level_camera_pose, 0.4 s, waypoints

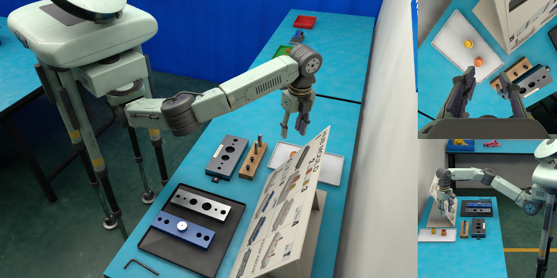R 238 657 791, -1 100 0, -92 -1 -39, 50. Base. Camera 1620, -3 65 76, 100 4 0
R560664448499600500408499461050 B500500500

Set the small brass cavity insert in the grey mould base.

R580686441500600500408500462050
